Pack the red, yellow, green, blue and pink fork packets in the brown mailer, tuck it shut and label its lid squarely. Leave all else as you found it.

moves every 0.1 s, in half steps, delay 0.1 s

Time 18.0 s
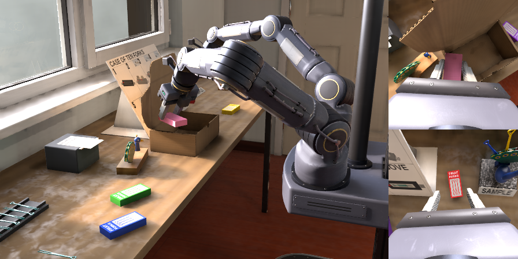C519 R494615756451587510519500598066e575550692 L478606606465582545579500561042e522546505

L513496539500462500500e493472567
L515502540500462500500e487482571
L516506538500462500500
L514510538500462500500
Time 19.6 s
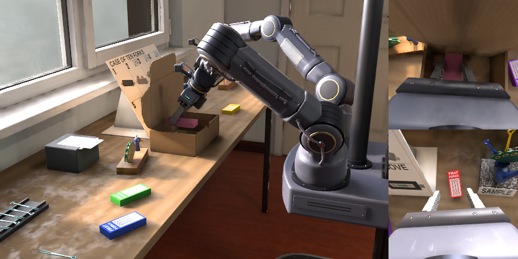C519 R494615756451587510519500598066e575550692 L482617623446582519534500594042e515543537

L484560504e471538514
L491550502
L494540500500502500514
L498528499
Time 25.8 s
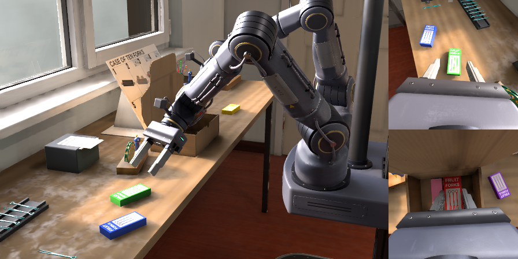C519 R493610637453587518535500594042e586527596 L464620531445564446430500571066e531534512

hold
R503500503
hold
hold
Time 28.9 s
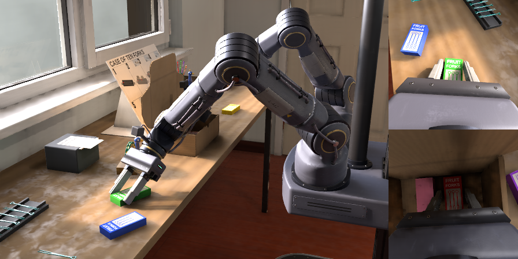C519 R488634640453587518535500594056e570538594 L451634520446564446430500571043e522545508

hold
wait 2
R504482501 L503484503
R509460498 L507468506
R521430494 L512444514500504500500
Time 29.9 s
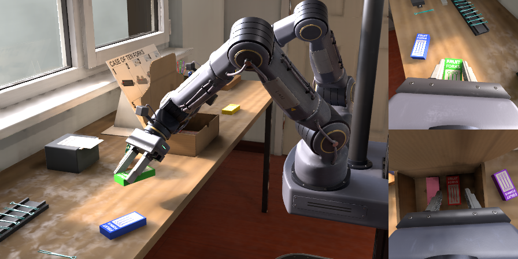C519 R494616638451586518535501594057e583532591 L453620525442564450435500576042e531535509

R552472557505514531500 L528448596500532500500e529476509
R555494567508516529500 L526460595500530500500
R556506565509516526500 L524468588500528500500
R560516566512520524500 L525474591500528500500
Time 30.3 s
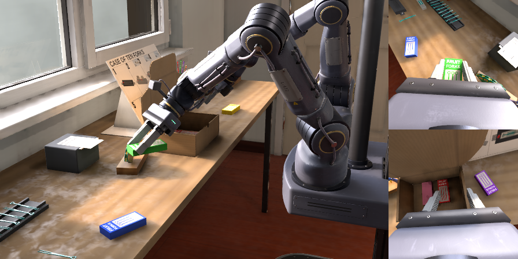C519 R505609648438574525543506590066e597522599 L459609544432564464454500589042e538529511

R570522575514524523500 L528474602500530500500
R570522573515528519500 L529478605500530500500
R569526570516532517500e471500556 L531482607500532500500
R569530564513534512500e454508528 L529488605502532501500
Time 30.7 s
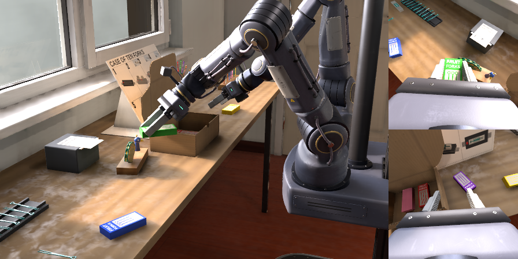C519 R519613662433561542557506582066e601513630 L465604565426564480474501597042e538528515

R569532564510536507500e446512520 L530490609502532501500
R567532562510538503500e444516506 L532494612500532500500
R565530557506538500500e445518496 L530498609500532500500
R564528552504538499500e451518504 L531504607500532500500
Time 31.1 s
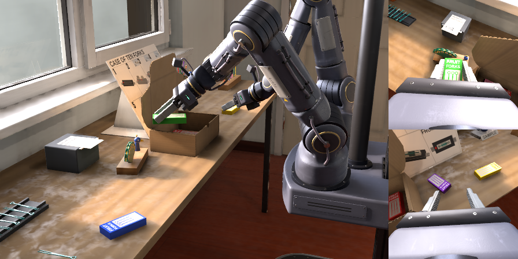C519 R533620676443552563575503566066e591515635 L471602588423564497497500600042e533529521

R562524550502538499500e457516506 L531508605502532501500
R560522551499538498500e464516502 L531516605502532501500
R559518549499538498500e470512502 L532524603500532500500
R559514549497540497500e481510507 L527528585500526500500
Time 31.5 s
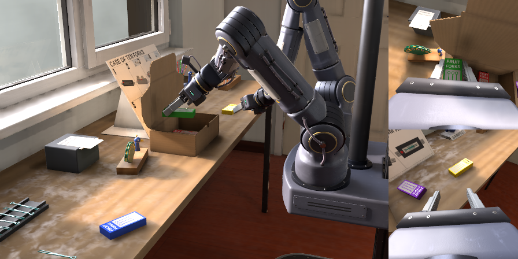C519 R546626686463552577590502543066e582518635 L478604610425564515520500598042e525533530

R555504548496538499500 L519526556500518500500
R548488548496538499500 L512516529502512501500
R543474546494538498500
R532460541494538498500
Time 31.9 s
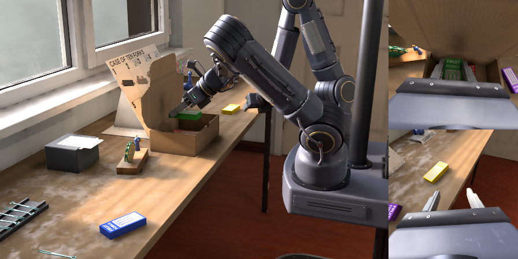C519 R558626698489555583599501512066e584518640 L482610624428564527535500594042e519538538

R519450533494538500500
R509442526494538500500
R507440519492538500500
R502440513492536500500
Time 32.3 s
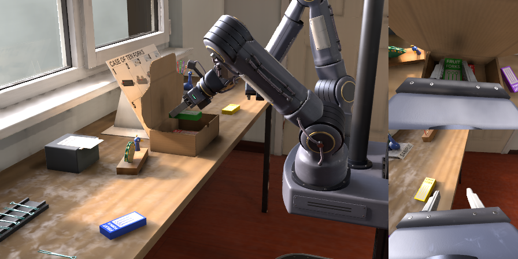C519 R562617704509558581599501488066e594515644 L482610624428564527535500594042e519538538

R499438512491536502500
R499448510493530502500
R503464509496522501500
R505478506498514499500
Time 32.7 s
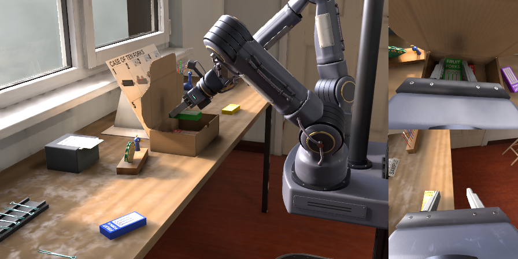C519 R561605707528564572593500463066e600514648 L482610624428564527535500594042e519538538

R503490503500506500500
hold
hold
R501498498
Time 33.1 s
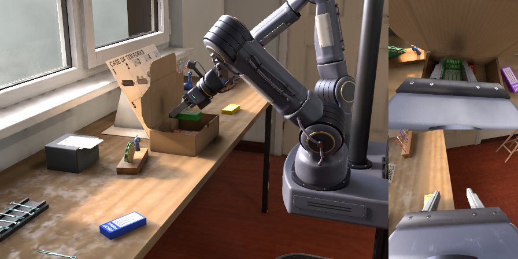C519 R562602708533565569590500457066e600514649 L482610624428564527535500594042e519538538

hold
hold
L501500498
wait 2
L500500500
L498508501
L491520502
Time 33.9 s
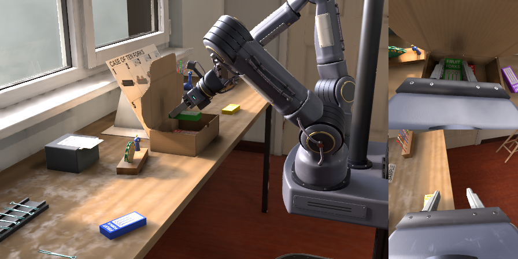C519 R562602708533564569591500458066e600514648 L481610624428564527535500594042e519538538

L482538505e474530511
L477552508500502500500e467540513
L479554506
L486546504
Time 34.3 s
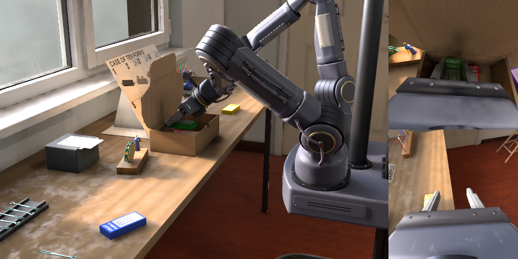C519 R562602708533564569591500458066e600514648 L477619625428564527536500593042e514544540

L493538502
L496534501500500500515
L498524499500500500514
L500516500
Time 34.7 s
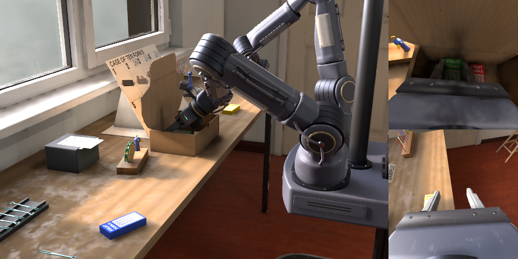C519 R562602708533564569591500458066e600514648 L476627626429564527536500593042e510549543

hold
L501502498
hold
hold
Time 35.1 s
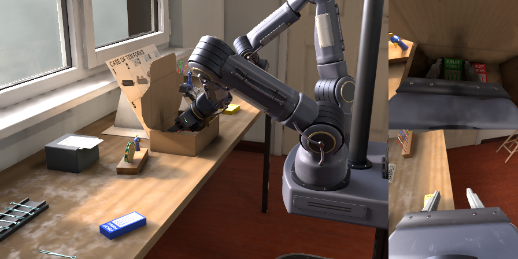C519 R562602708533564569591500458066e600514648 L475629626428564527536500593056e510551543

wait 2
R487506500 L504480499
R471514500 L509458497
R446522499 L524432490
R425528499 L539414482500500500510
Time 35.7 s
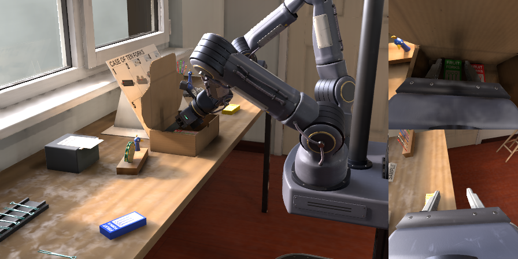C519 R559603708533564569591500458066e596515647 L476625626428564527536500593056e511548542

R413534497 L546410466500492500500
R411538497 L543420446499484502500e553446462
R419542505 L528442421499478502500
R431546515 L516462398499474502500
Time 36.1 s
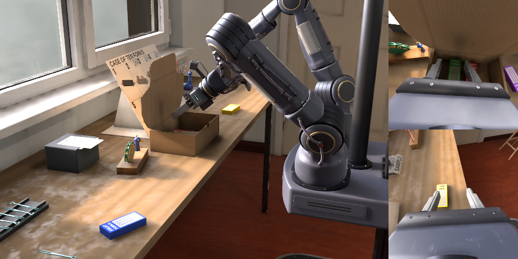C519 R541611708533564569590499457066e576522643 L484608619427564524531500595056e522536535

R460540522 L504480387499472502500
R487530521 L500490381499472502500
R500514515 L498496380499472502500
L495500382498472501500
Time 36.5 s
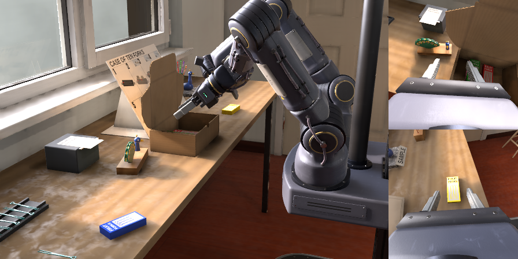C519 R532619712533564569590499457066e565530644 L486602596423563510513500599066e535527523

L492504385498472501500e554482464
L491508383499472502500
L489508384499472502500
L488510386499472502500
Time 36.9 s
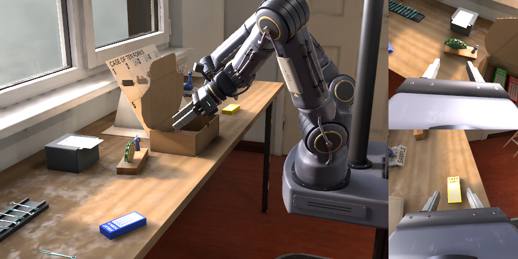C519 R532620713533564569591500458066e564530645 L484603571422562493492501600066e549522514

L488514386499472504500
L487514388499472504500
L485516387499472502500
L484518387499472502500
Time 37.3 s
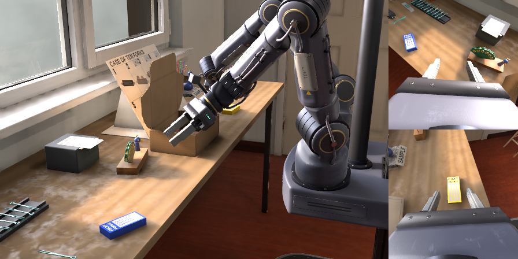C519 R532620713533564569591500458066e564530645 L480606547423560478472501596066e559519512

L483520389499472502500
L481522388499472502500
L480524392497474503500
L476528397497474503500
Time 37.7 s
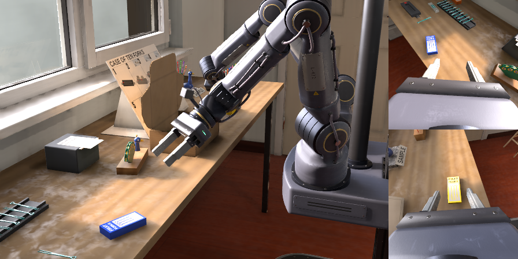C519 R532620713533564569591500458066e564530645 L476611523429559462453500588066e559520510

L471532400499472502500e457530469
L468536405499474502500
L473530429499480502500
L479522458499486502500
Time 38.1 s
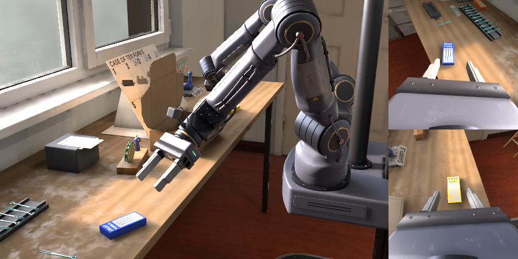C519 R532620713533564569591500458066e565530645 L470618502437558449437500578066e551525505

L489510482
L497502495
hold
hold
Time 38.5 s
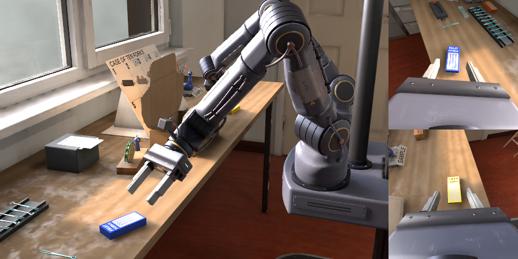C519 R532620713533564569591500458066e565530645 L466621496440558445432500574066e547529502

L502498501
hold
R507504506
R511514518
R519528535
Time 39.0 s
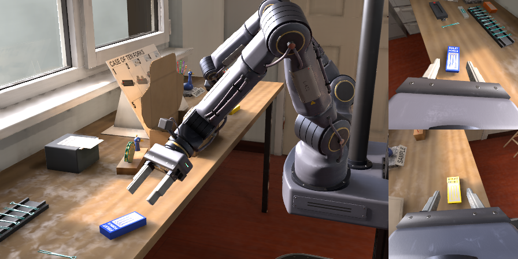C519 R532621713533564569591500458066e564530645 L467621496440558445433500574066e547529502

R524540551
R529546559
R528546554e475526522
R523536542500500500469
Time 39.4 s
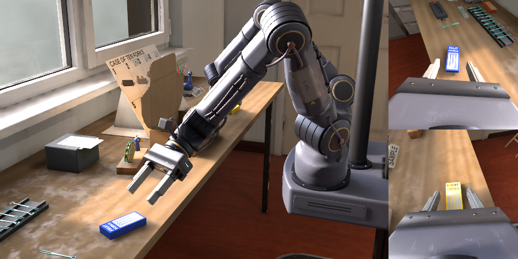C519 R537629724533564569590500457066e561534650 L467621496440558445433500574066e547529502

R516524530
R509512517
R505506506
hold
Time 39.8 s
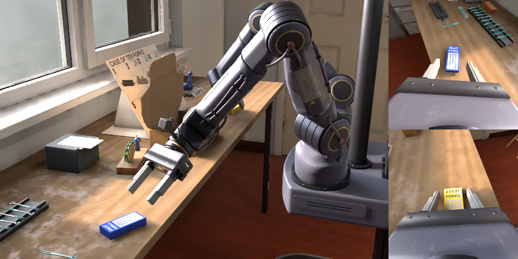C519 R540634729533564569590500457061e558537653 L467621496440558445433500574066e547529502

hold
hold
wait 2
R501484498500500500493
R497468495500498500500
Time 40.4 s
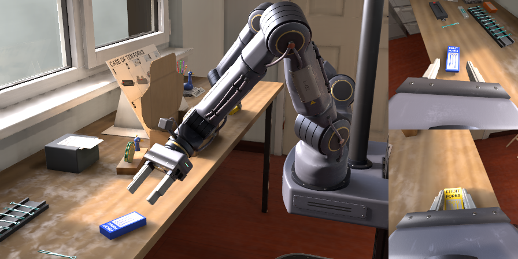C519 R540634729533564569590500457042e558538653 L467621496440558445433500574066e547529502

R493446488499494502500
R491432481499488502500
R482428468500476500500
R473436459501468498500
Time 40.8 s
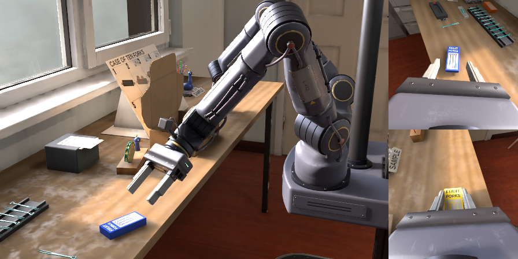C519 R538624727529565570592500462042e565531651 L467621496440558445433500574066e547529502

R465446448502464501500
R463454441500462500500
R463462435500462500500
R461468434500464500500
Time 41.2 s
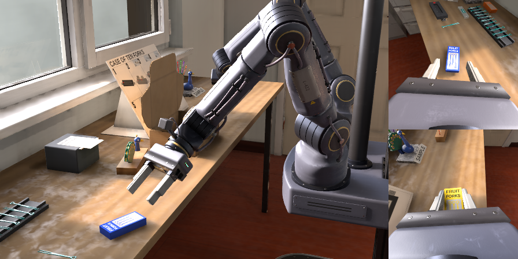C519 R531612716510564576599500487042e577522646 L467621496440558445433500574066e547529502

R460472432500464500500e537482480
R458476429500462500500
R457478427500462500500
R457482427500462500500
